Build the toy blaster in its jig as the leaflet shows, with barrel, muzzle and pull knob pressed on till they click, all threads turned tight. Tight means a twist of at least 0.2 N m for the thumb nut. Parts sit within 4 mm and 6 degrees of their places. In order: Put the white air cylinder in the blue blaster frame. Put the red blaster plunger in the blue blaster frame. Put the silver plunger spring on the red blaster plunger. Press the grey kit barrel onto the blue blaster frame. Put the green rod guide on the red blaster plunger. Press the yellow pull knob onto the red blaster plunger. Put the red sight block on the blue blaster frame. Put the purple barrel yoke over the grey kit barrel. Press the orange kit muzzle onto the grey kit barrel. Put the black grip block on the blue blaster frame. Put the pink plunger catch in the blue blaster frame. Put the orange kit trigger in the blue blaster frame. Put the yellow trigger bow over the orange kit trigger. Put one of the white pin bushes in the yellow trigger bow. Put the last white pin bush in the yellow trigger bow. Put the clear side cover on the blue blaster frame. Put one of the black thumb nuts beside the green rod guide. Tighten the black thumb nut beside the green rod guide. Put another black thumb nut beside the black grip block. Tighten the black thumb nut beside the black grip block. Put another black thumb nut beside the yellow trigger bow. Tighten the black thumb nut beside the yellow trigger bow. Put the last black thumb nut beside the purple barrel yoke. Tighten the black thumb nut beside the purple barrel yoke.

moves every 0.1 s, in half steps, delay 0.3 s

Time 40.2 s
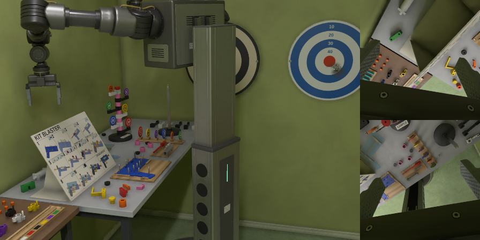C514 R441521846500600500567500575110e501448825 L351592689500600500599500511110e368498637

L475570492500530500460e493542510
L474584490500534500460e493558510
L474588490500534500467e493558517
L475588492500532500500
L475586494502528501500
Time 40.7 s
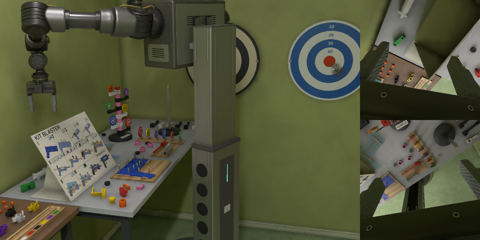C514 R441521846500600500567500575110e502448825 L347604688500600500600500494071e367506639

L476588495502522501500
L480588496499516502500
L482590499499508502500
L482588499
L481588500502502501500
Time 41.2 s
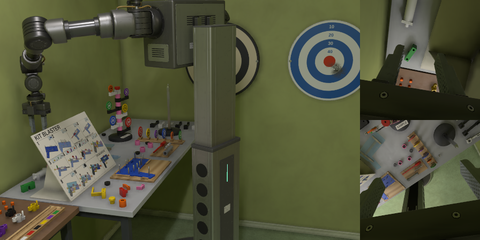C514 R441521846500600500567500575110e502448825 L341624687501600500596499471045e365516645

L483588501
L485578502
L487570502
L486560504
L489552503
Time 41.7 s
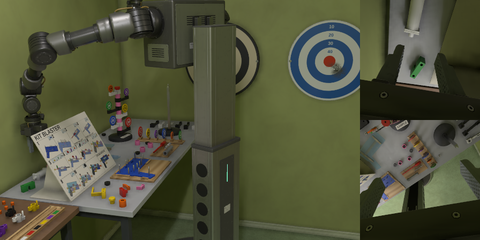C514 R441521846500600500567500575110e502448825 L336650686501600500594500467045e366535659

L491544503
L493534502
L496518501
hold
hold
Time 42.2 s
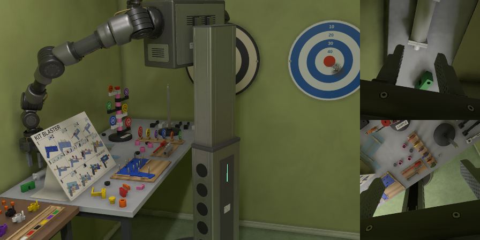C514 R441521846500600500567500575110e502448825 L333664687500600500594500467045e370547668

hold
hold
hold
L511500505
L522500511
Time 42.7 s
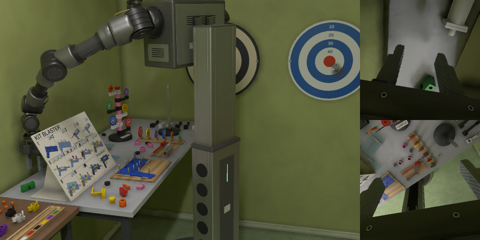C514 R441521846500600500567500575110e501448825 L333665687500600500594500467045e370548669

L536500519
L547498525
L554498527
L553498525
L544500520
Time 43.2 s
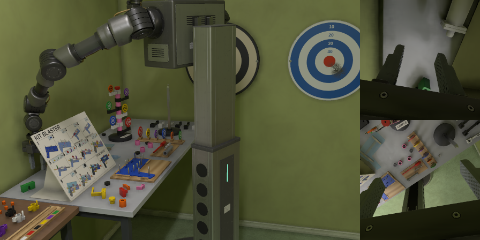C514 R441521846500600500567500575110e501448825 L338665690500600500594500467045e369546667

L531500514
L517500507
L506500502
hold
hold
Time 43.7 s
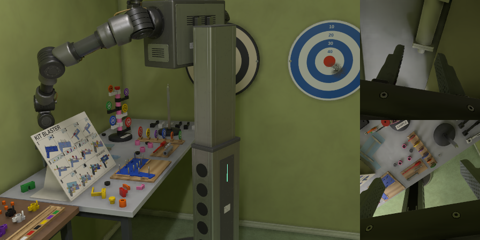C514 R441521846500600500567500575110e501448825 L349665695500600500594500467045e369545665

L501514498
L499528496
L501538498
L500538500
L500534500
L500524500
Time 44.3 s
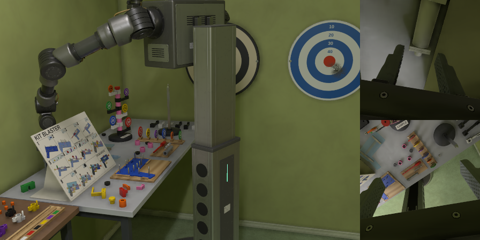C514 R441521846500600500567500575110e501448825 L349668695500600500594500467045e370547666

L500512500
L502504501
hold
L500500500500500500481
hold
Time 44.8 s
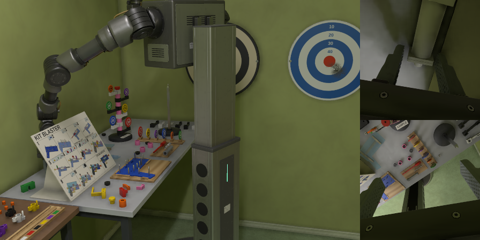C514 R441521846500600500567500575110e501448825 L349675695500600500594500467045e373553670

hold
hold
hold
hold
L500488500500500500490
